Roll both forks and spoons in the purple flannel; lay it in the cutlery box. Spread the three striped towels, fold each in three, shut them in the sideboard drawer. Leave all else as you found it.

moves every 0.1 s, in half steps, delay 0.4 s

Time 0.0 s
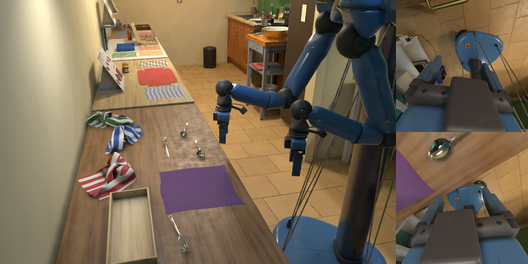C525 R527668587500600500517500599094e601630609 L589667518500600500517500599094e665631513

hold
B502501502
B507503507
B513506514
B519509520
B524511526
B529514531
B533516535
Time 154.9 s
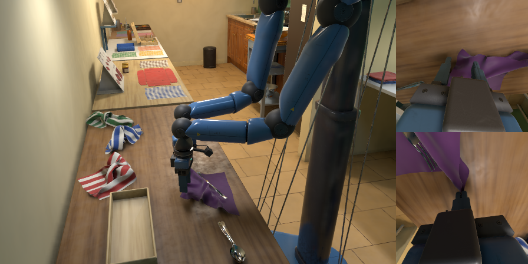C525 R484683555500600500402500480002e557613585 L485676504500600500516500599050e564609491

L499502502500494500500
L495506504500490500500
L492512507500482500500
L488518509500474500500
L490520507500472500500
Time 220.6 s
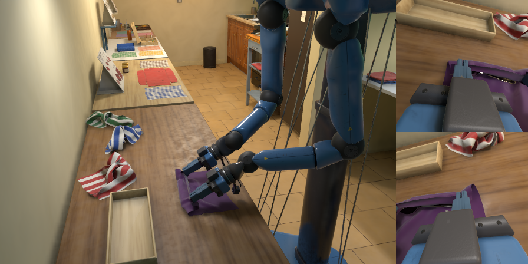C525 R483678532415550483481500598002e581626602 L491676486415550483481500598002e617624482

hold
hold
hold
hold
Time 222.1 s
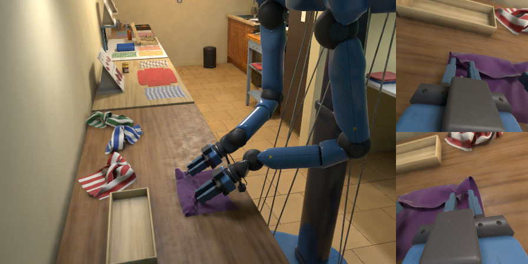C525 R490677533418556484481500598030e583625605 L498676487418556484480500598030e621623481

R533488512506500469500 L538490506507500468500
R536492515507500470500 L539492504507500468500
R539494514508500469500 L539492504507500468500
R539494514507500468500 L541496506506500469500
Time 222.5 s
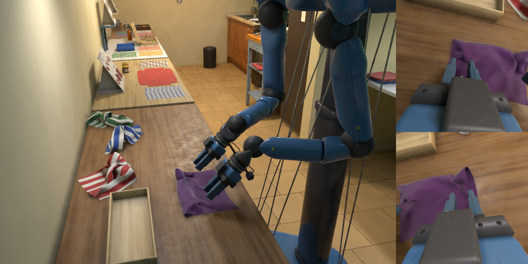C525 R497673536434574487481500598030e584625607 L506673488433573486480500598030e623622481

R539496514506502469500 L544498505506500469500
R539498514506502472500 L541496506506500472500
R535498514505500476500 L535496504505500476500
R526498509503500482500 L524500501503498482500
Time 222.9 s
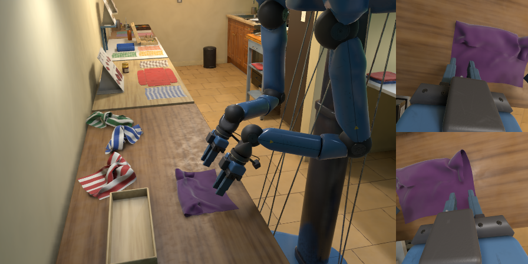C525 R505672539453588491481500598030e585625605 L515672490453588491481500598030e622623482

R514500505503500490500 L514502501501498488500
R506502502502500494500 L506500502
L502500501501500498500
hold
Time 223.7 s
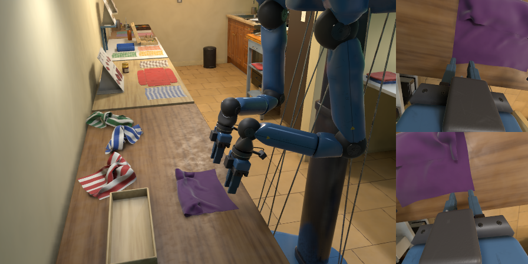C525 R515671542475597495481500598030e584625603 L525671491475597495480500598030e619623483

R502550507506500472500 L514550505506500472500
R502546507506500472500 L514546505505500474500
R504538505505500476500 L510538503504500478500
R503528502 L506530502502500487500
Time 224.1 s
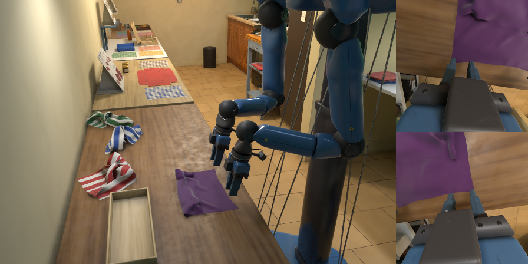C525 R515675543480598496481500598042e583626602 L526675491481598496480500598030e617624483

R503522500 L503522502
R503514500500500500500 L502512501
R500506500 L501506498
R500504500 L501504498
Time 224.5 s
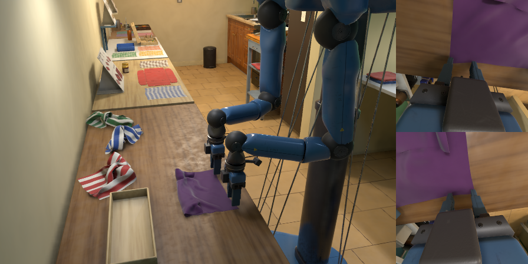C525 R515685544500600500481500598042e577626595 L529686492500600499480500598042e609626485

L500504500501500498500
hold
hold
R500504500501500498496 L501504498500500500496
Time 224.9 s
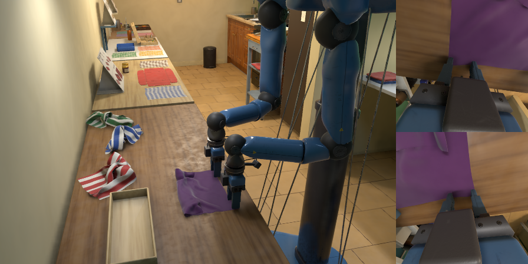C525 R516687544499600500481500598042e577626595 L529687492499600500480500598042e608626485

hold
hold
hold
hold
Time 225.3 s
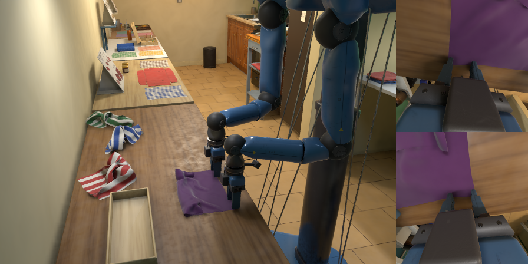C525 R516687544499600500481500598042e577626595 L529687492500600500480500598042e608626485

R500504500500500500496
L500504500500500500496
R500504503500500500496
L502504501500500500496
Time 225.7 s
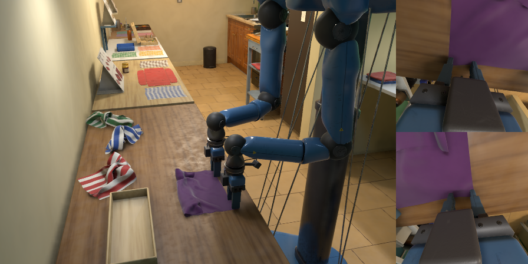C525 R516687544500600500481500598038e577626595 L529687492500600500480500598041e608626485

R500504503501500498496
L501504498501500498496
R502504501500502500496
L501504498500500500496
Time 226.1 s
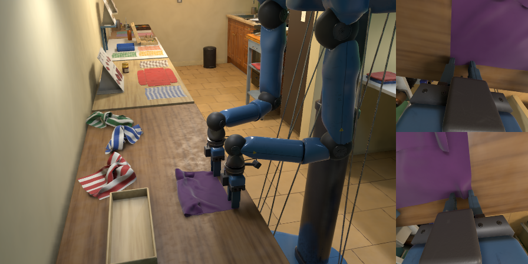C525 R516687544500600500481500598030e577626595 L529687492499600500480500598031e608626485

R499504502503500500496
L500504500500500500496
R502504501500500500496
L500504500501500498496
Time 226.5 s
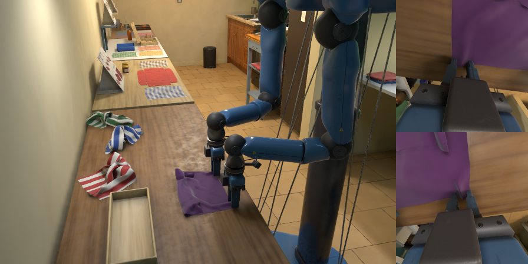C525 R516687544500600500481500598023e577626595 L529687492500600500480500598023e609626485

R500504503501500498496
L503504500498500499496
R500504503500500500497
L502504497500500500497
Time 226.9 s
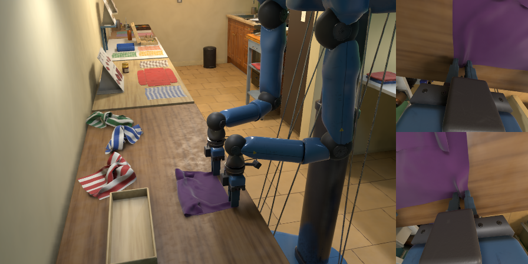C525 R516687544499600500481500598015e577626595 L529687492500600500480500598015e609626485

R500504503503500500497
L502504497498498499497
R500504507503502500497
L503504492498500499497
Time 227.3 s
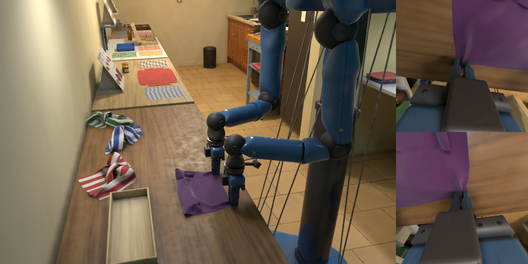C525 R516687543500600499481501598009e577626595 L529687493499600501481499598009e608626485

L503504492
hold
hold
R498504509504502501505
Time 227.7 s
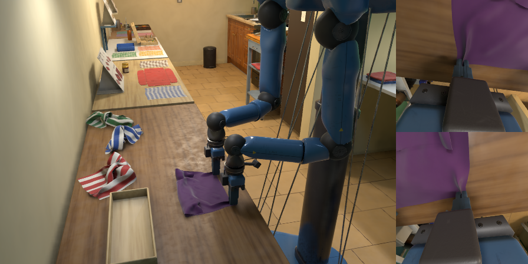C525 R516687543500600499480501598002e577627595 L528687493499600501481499598002e608626485

L504504491497498498505
hold
hold
L503504492496498499500
hold
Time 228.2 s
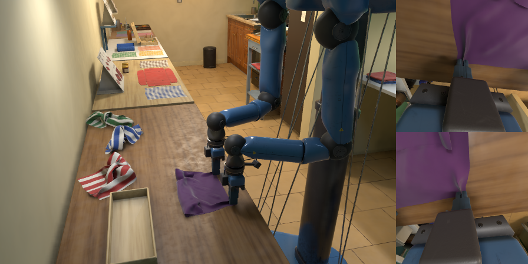C525 R516687543500600499480501598002e577626595 L528687493499600502481498598002e608626485

hold
hold
hold
R500500507 L503500492
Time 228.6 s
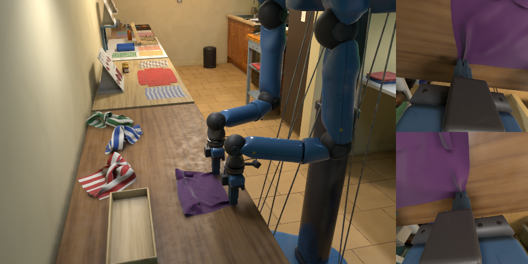C525 R516687543500600499481501598002e577626595 L528687493499600502481498598002e608626485

R499494504 L502494497
R497484500 L498486499
R495474496 L496476499
R491468496502500501500 L491468498497500500500
R485466496500500503500 L485464496498500503500
R480466497499500504500 L476464495
R477468498499500504500 L472464494498500503500
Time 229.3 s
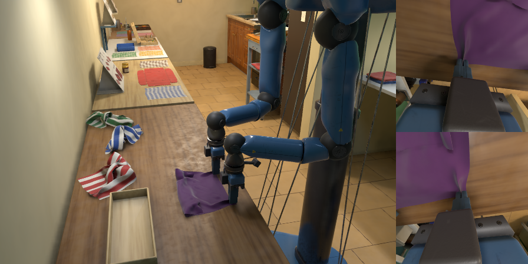C525 R516686542500600500481500598002e576627595 L528686494500600501481499598002e608626485

R475472496 L472468494
R474474495 L470472493
R471476496 L469476492
R468478493 L466478492500498500500
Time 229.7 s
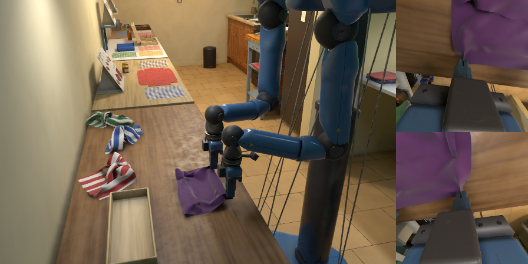C525 R513678541498600500481500598002e575627593 L525678493498600500481500598002e605626485

R468482493 L464480491
R466484495 L464482491
R466488495 L463486492
R468492493502500497500 L463490492500500497500
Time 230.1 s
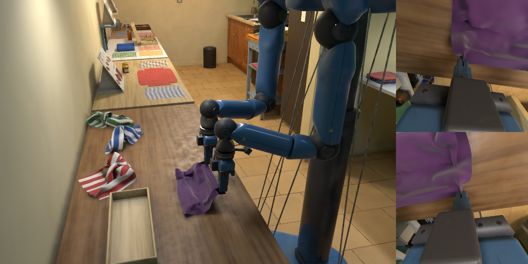C525 R507672540497600499481500598002e570627590 L518672492497600499481500598002e598627486

R468492493 L463492492501500496500
R465494494501502496500 L462494491502500494500
R465496494502502494500 L462494491500500493500
R466496495502500494500 L462496491499500494500
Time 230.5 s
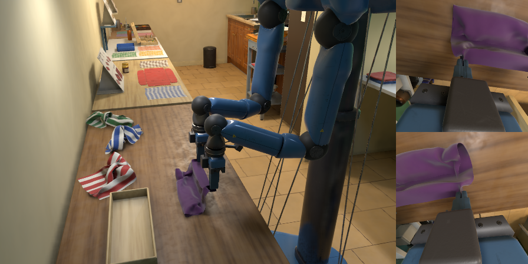C525 R499669539497600499480500598002e564626585 L510668490497600500480500598002e590626487

R466498495500500493500 L462498491502500494500
R468500493502500491500 L463500492503500492500
R468504493503500492500 L463504492502500491500
R468508493503500492500 L462508491500500490500
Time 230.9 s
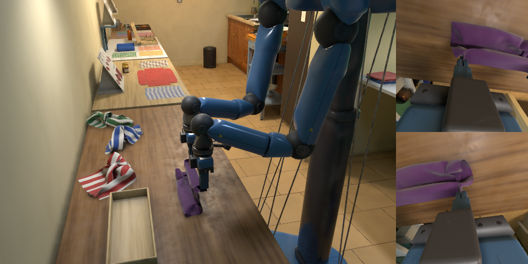C525 R492668537501600501481500598002e556624580 L501666489502600500480500598002e578625487

R469510494502500491500 L464510491502500491500
R469510494501500488500 L466512492502500491500
R472512494502500487500 L468516493501500488500
R474516495504500485500 L470518493502500484500
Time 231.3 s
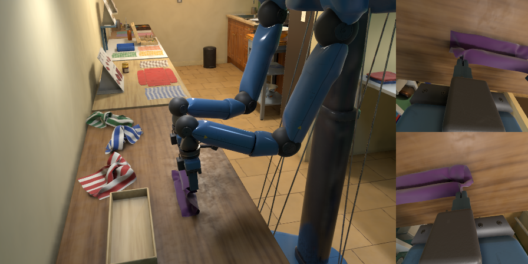C525 R483668535508600502481499598002e545620575 L492667487509600502481500598002e564621486

R478516496504500485500 L476520495504500485500
R481514498503500490500 L481518496503500490500
R488510499502500494500 L487512498502500491500
R493506500501500496500 L492506497
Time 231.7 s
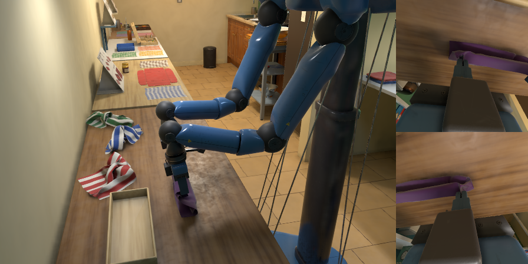C525 R477671534517599503481500598002e537617571 L485670485517599503481500598002e555617485

hold
L500500500
hold
hold
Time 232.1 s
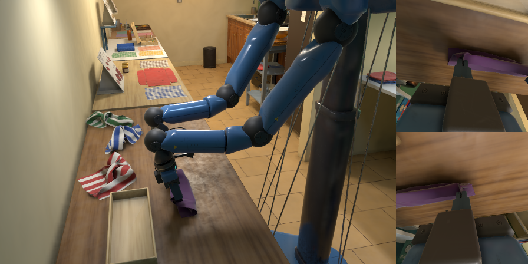C525 R473674533526596506481500598002e529611568 L480674485527596505481500598002e545611484

hold
R498502499501500498500 L498502499
R496504499 L494504498500500497500
R491508498 L491508496
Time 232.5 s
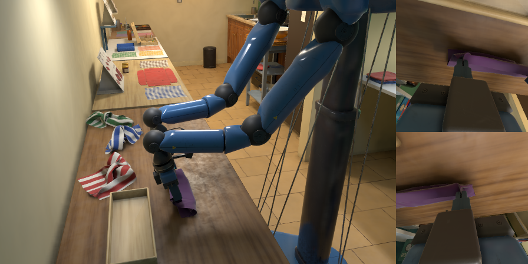C525 R473674533526596505481500598002e528610568 L480674484527596505481500598002e544611484

R487512498 L488512496
R486514499501500498500 L487514498500498500500
R486514499 L487514498
R487514498501500498500 L488516496500500497500
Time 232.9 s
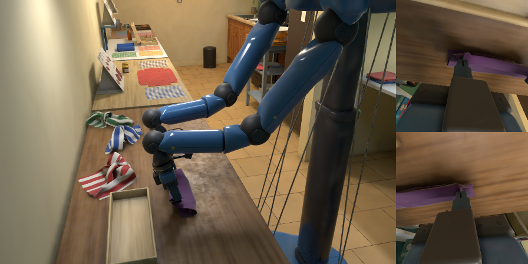C525 R472675533527596506480500598002e526610567 L479675484528596505481500598002e543610484

R490516497 L490516497
R491518498500500497500 L490516497
R493516500 L492516497501500498500
R494512501 L496512499
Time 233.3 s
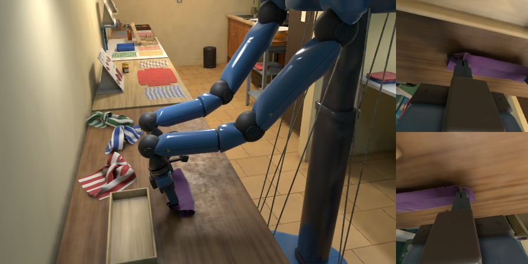C525 R469679533529596506480499598002e521605565 L476679484529596506480500598002e537605484

R497508500 L497506500
L500502500
hold
L501500498
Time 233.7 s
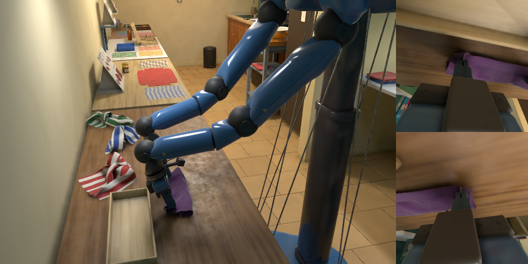C525 R467682532530595506480500598002e517601563 L474682483530595506480500598002e533602483

hold
hold
hold
hold
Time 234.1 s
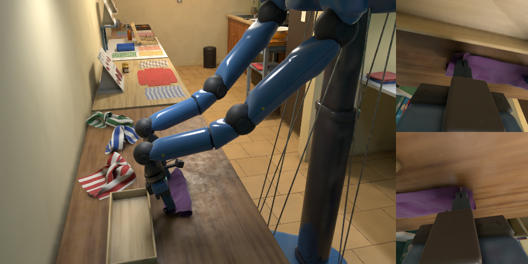C525 R467683532530595506480500598002e516601563 L474683483530595506480500598002e532601483

hold
hold
hold
L500500500
hold
R500500500500500500528 L500500500498500499528
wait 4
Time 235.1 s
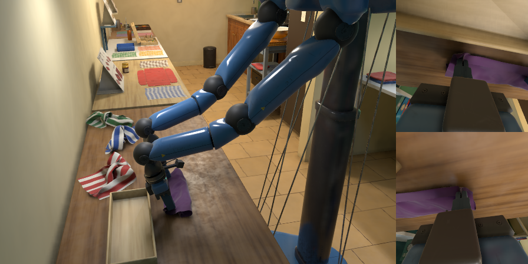C525 R467683532530595506480500598002e516600563 L474683483531595506480500598002e531601483

hold
hold
hold
R497492500500500503500 L498492499499500504500
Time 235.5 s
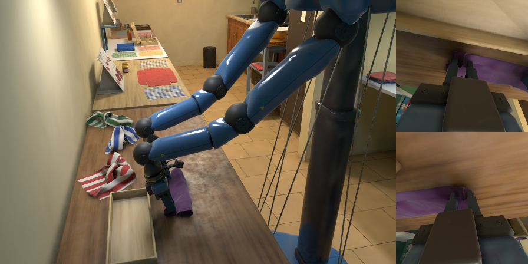C525 R467683532530595506480500598030e516600563 L474683483531595506480500598030e531600483

R494486501500500507500 L496486499500500507500
R496478499497496510500 L496478499500504510500
R496470499496490512500 L495470496499510514500
R496468505493480512500 L500468493501520516500
R499470512492472514500 L507470488501528516500
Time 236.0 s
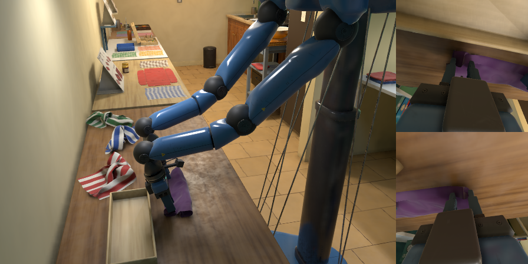C525 R466682532528596506480500598030e517601563 L473682483529596506480500598030e532602483

R500474517492468514500 L510474483501532516500
R500480517493468512500 L512480484502534514500
R501488516493466510500 L512488484502534511500
R502494514495464506500 L511494486501534508500
